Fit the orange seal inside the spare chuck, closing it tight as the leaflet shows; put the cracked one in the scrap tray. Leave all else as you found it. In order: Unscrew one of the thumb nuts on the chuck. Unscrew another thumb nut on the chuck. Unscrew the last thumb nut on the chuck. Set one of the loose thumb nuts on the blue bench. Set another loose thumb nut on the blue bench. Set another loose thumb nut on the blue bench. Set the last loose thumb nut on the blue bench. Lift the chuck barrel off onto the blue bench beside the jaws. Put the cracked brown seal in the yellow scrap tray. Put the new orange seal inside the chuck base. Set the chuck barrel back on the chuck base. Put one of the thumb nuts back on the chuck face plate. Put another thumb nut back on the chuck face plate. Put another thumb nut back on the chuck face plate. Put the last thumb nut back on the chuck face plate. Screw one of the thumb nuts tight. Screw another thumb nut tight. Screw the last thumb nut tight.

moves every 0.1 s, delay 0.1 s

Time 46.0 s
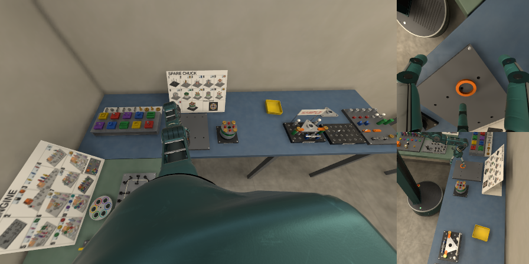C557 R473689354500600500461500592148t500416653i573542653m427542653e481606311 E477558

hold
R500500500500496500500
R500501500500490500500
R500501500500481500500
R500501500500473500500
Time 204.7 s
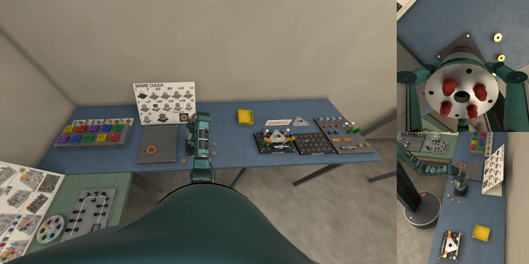C554 R498672366500600499549500413096t500442653i548527652m452528652e506632287 E508554

R500484499i444466472m556465471
Ri445466472m556465471
Ri445466472m556465471
Ri445466472m556465471
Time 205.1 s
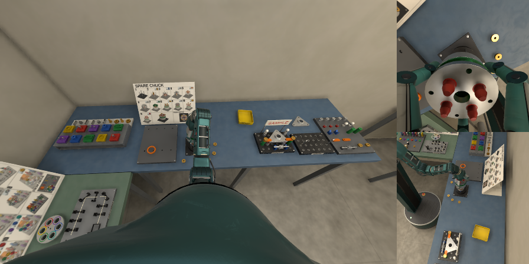C554 R498668367500600500549500413096t500442653i548527652m452528652e506631288 E508554

Ri445466472m556465471
R504495498i445466472m556465471
R511495497i445466472m556465471
R522495494500501500500i445466472m556465471
R532495492500502500500i445466472m556465471
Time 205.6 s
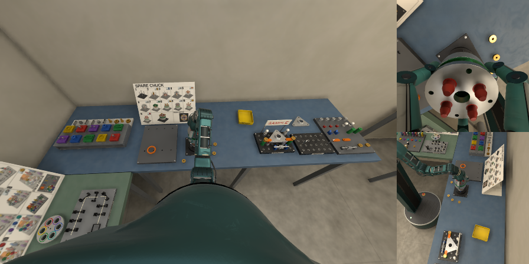C554 R501668366500600500549500413096t500442653i548527652m452528652e507631288 E508554

R541495491500503500500i445466472m556465471
R547495490501503500500i445466472m556465471
R551495489501503500500i445466472m556464471
R552495489500503500500i445466472m556464471
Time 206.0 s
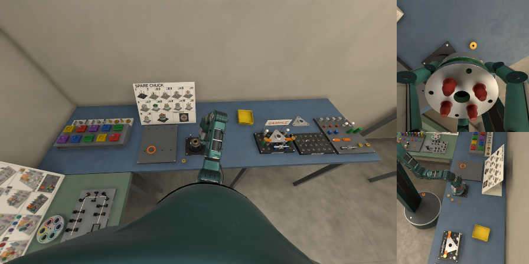C554 R519668363500600500545500411096t500442653i548527652m452528652e513632286 E508554

R553495489500504500500i445465472m556464471
R553495489500504500500i445465472m556464471
R551500489500503499500i445465472m556464471
R549507489500502499500i445465472m556464471
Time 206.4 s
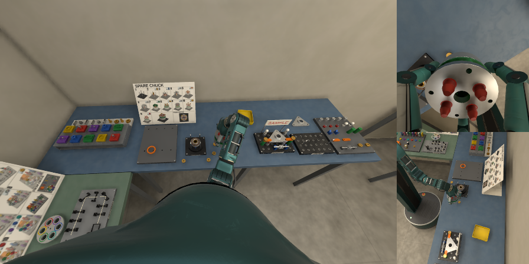C554 R542669359499600500541500409096t500442653i548527652m452528652e523631285 E508554

R536521491500500500500i445465472m555464471
R520535495500496500500i445465472m555464471
R506541498500494500500i445465472m555464471
R500537499501493499500i445465472m555464471
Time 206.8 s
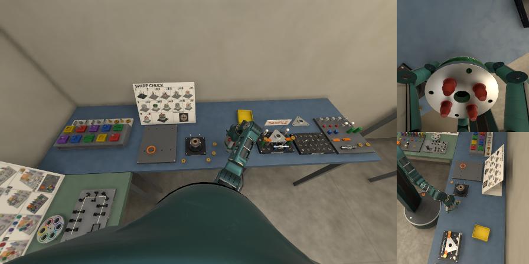C554 R556682356499600499543500410096t500442653i548527652m452528652e529630284 E508554

R498527499501494499500
R498519499
R500511499501498500500
R499507499
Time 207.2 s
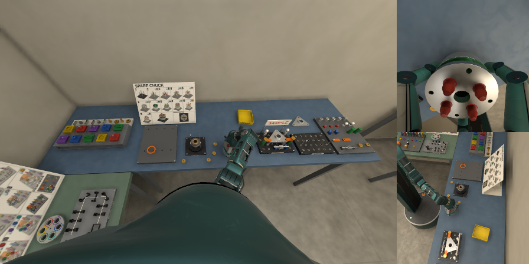C554 R556695356500600500549500413096t500442653i548527652m452528652e531629284 E508554

R499505499
R499505500
R499502500
hold
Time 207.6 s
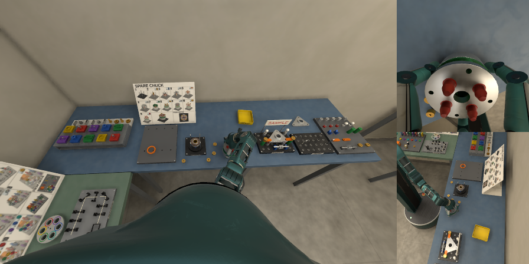C554 R556699356500600500550500413096t500442653i548527652m452528652e531628285 E508554

R499497498500500500500
hold
R499501499t500542491i447470476m553469476
Rt500519499i474485495m527485495
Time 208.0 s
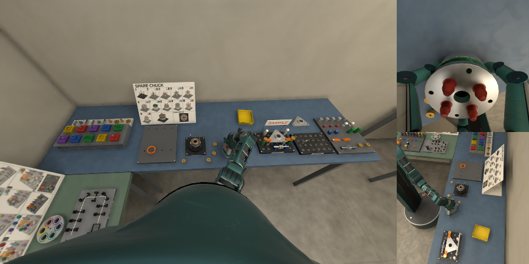C554 R556699356500600500550500413096t500442653i548527652m452528652e531628285 E508554

Rt500499500i500500501m500500501
Rt500499500i501500500m499500500
Rt500499500i501501500m499501500
Rt500499500i501500500m499501500
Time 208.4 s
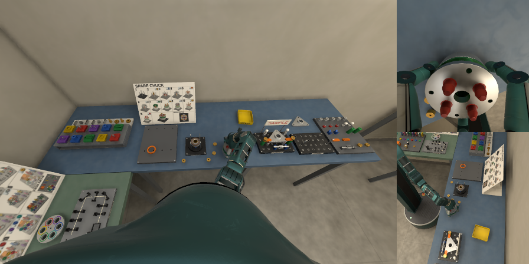C554 R556699357500600500550500413101t500439653i550529653m449529653e531628286 E508554

Rt500497500i502501500m498501500
Rt500491500i509505500m492505500
Rt500488500i514508500m488507500
Rt500492500i510506500m491505500
hold
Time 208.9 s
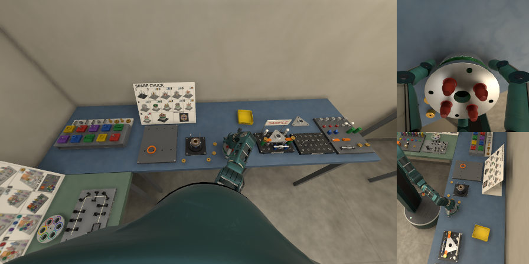C554 R556699357500600500550500413119t500431653i559534653m442533653e531628286 E508554

hold
hold
hold
hold
